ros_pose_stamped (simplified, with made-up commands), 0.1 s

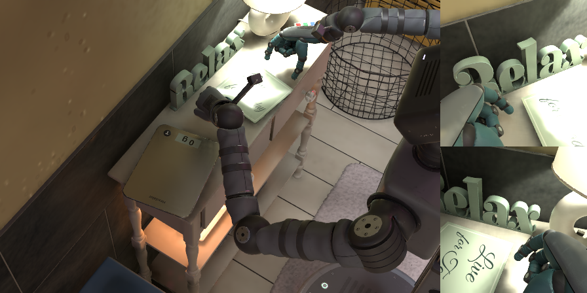R 489 -242 45, 8 47 -88, 99 -17 0, 51, tips 15 2 124, 15 92 125, 6 44 74, -10 40 67, -21 39 60. L 533 -49 45, -9 -46 -88, -98 18 1, 51, tips 15 -2 124, 16 -92 125, 6 -44 74, -10 -41 67, -21 -39 60. Camera -16 859 1485, 29 -47 -84, -84 -55 2
right_pose: {position: {x: 0.4893, y: -0.2418, z: 0.0452}, orientation: {x: -0.742, y: -0.625, z: -0.187, w: 0.157}}
right_gripper: {position: 0.0508}
right_thumb: {thumb_x: 0.0153, thumb_y: 0.0021, thumb_z: 0.1243}
right_index: {index_x: 0.0147, index_y: 0.0920, index_z: 0.1252}
right_middle: {middle_x: 0.0061, middle_y: 0.0438, middle_z: 0.0742}
right_ring: {ring_x: -0.0100, ring_y: 0.0400, ring_z: 0.0665}
right_little: {little_x: -0.0215, little_y: 0.0392, little_z: 0.0597}
left_pose: {position: {x: 0.5331, y: -0.0486, z: 0.0445}, orientation: {x: 0.624, y: -0.743, z: 0.153, w: 0.187}}
left_gripper: {position: 0.0506}
left_thumb: {thumb_x: 0.0154, thumb_y: -0.0021, thumb_z: 0.1243}
left_index: {index_x: 0.0156, index_y: -0.0917, index_z: 0.1251}
left_middle: {middle_x: 0.0062, middle_y: -0.0437, middle_z: 0.0744}
left_ring: {ring_x: -0.0097, ring_y: -0.0406, ring_z: 0.0666}
left_little: {little_x: -0.0213, little_y: -0.0394, little_z: 0.0595}

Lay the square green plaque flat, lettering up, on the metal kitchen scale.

right_pose: {position: {x: 0.4895, y: -0.2478, z: 0.0450}, orientation: {x: -0.742, y: -0.625, z: -0.187, w: 0.156}}
right_thumb: {thumb_x: 0.0153, thumb_y: 0.0019, thumb_z: 0.1243}
right_index: {index_x: 0.0146, index_y: 0.0919, index_z: 0.1252}
right_middle: {middle_x: 0.0069, middle_y: 0.0438, middle_z: 0.0744}
right_ring: {ring_x: -0.0100, ring_y: 0.0402, ring_z: 0.0667}
right_little: {little_x: -0.0210, little_y: 0.0391, little_z: 0.0590}
left_pose: {position: {x: 0.5344, y: -0.0547, z: 0.0443}, orientation: {x: 0.626, y: -0.741, z: 0.158, w: 0.184}}
left_gripper: {position: 0.0509}
left_thumb: {thumb_x: 0.0153, thumb_y: -0.0018, thumb_z: 0.1243}
left_index: {index_x: 0.0156, index_y: -0.0919, index_z: 0.1251}
left_middle: {middle_x: 0.0064, middle_y: -0.0437, middle_z: 0.0746}
left_little: {little_x: -0.0209, little_y: -0.0396, little_z: 0.0588}
